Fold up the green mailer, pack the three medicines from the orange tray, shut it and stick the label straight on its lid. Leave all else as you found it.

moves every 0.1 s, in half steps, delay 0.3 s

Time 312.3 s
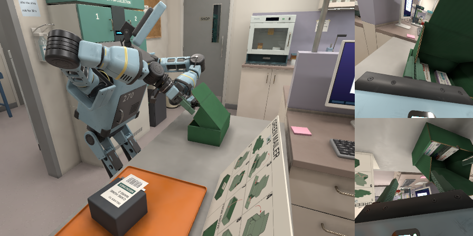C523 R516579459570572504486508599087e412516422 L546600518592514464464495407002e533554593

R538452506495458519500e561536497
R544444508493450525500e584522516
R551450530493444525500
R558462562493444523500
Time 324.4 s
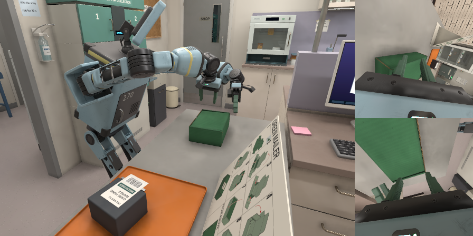C523 R536584502507594535409491541045e461528446 L575594501485561422470422445034e534557605

R442462399500514496500 L449496449485530432500e501500503
R443460400498514495500 L447492448483530430500e500494496
R443462400497516497500 L446494450483530430500e499494491
R442460399499516497500 L445494447483530430500e499494485
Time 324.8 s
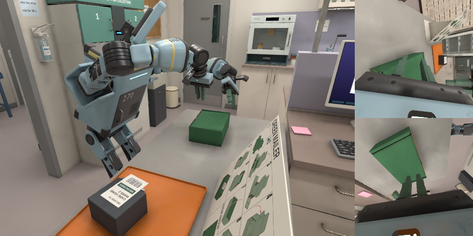C523 R526576484513594533414494551013e447524434 L567589495497557418434437459034e534557609

R441466401499516497500 L444500449485530432500e500492477
R444464404497514497500e427528460 L446494450486528435500e500484472
R447464408497514497500e437538464 L447492453486526435500
R450468411499514497500e443536470 L450496456486526439500e500512472
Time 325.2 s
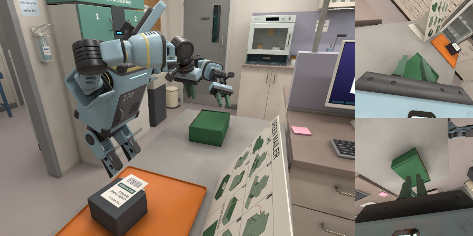C523 R513567462520593530420498560013e428522423 L556587484505546412404478483034e534555607

R454470419499512497500 L453496459487524444500e502546477
R463474433499510497500 L457498461487524444500e501554475
R480486463e479514492 L452492457486526439500e497544467
L445492452485528432500e495534462
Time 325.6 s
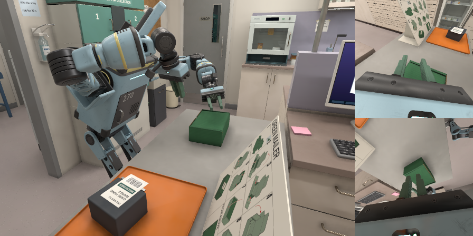C523 R502560442526593526427501569013e413529415 L544585473505534406403525504034e534553601

L442496449483528430500
R502500501 L440496448483530432500
L440494450485530432500
L439494452485528431500
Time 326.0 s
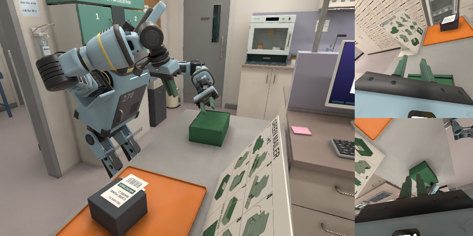C523 R497556433529593524430503572013e408532413 L533584464499524403426566516034e533562594

L439496452483528430500
L446500456486526439500
R500500500 L469500475492516465500
hold
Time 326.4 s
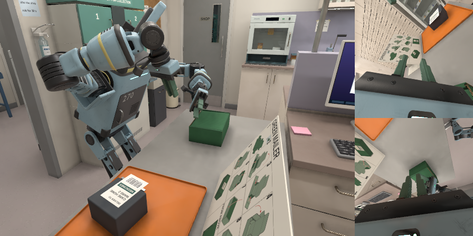C523 R497556433528593524430503572013e408532413 L520583453487516402473594519034e531564583

hold
hold
B500499500
B500496498
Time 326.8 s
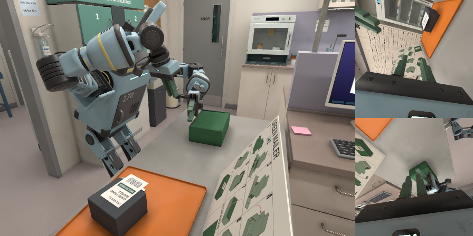C523 R497556432528593524430503572013e408532413 L512583447479514403504599513034e529563576

B501490494
L499500497 B502484490
B502479486
B502474483
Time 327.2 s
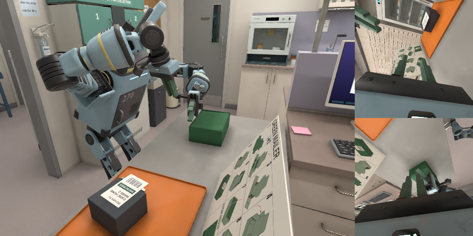C523 R496556432528593524430503572013e408532413 L512583447479514403503599513034e529563576

B503470481
B503467479
B503465477
B503464477
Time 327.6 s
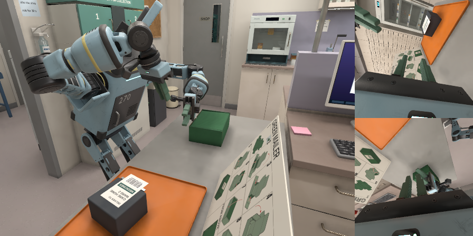C523 R489556421529593523433503574013e399532405 L505583434475514404503599513034e526563563

B504464477
B503465478
B503467479
B503471481
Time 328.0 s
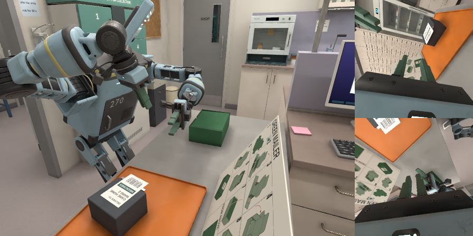C523 R475556402531593521438503579013e385532392 L492583414469514406504599513034e522563541

B503475483
B502480487
B501485491
B501491494
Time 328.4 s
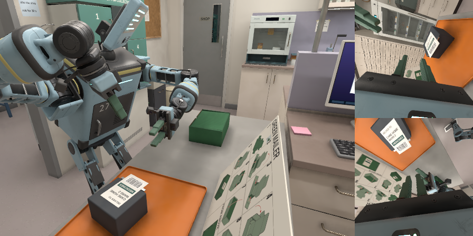C523 R460556384532593519443503582013e370532381 L478583396463514408505599513034e516563521

hold
hold
hold
hold
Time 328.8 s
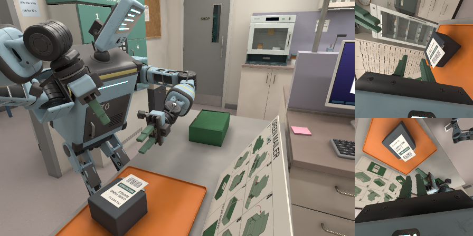C523 R452556377533593518446503584013e362532376 L471583387460514409506599513034e513563511

hold
hold
hold
hold
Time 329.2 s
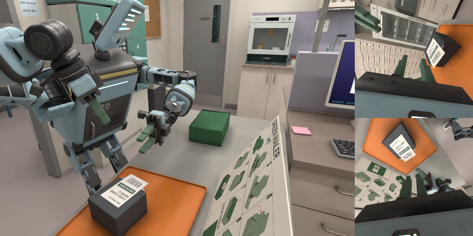C523 R453556377533593518446503584013e362532376 L471583388460514409505599513034e513563511

hold
L498506499
L499542497
L500580494
L498596489
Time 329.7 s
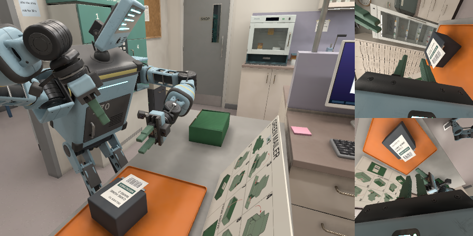C523 R453556377533593518446503584013e362532376 L471583388460514409505599513034e513563511

L494588483
L486560474
L484532464
L482514461
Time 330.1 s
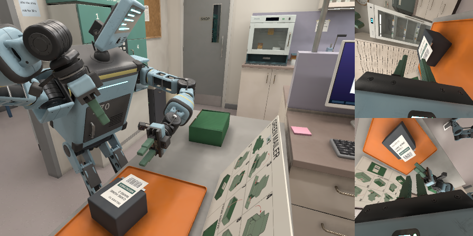C523 R453556377533593518446503584013e362532376 L471597386460514409505599513034e511574510

L485512467
L491504479
L498500493
hold
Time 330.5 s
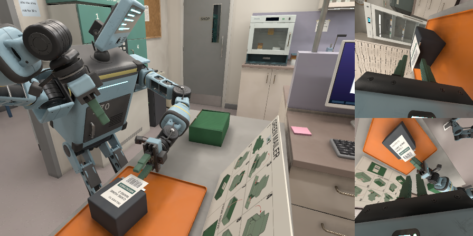C523 R453556377533593518446503584013e362532376 L467606380460514409506599512034e504581503

hold
hold
hold
L498500499
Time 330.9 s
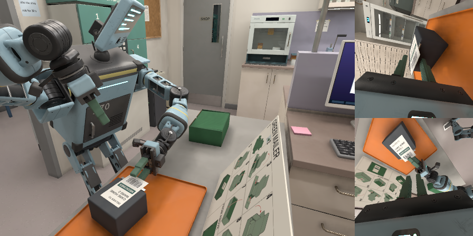C523 R453556377533593518446503584013e362532376 L466606377460514409506599513034e502581501

hold
hold
hold
L500500500500500500466
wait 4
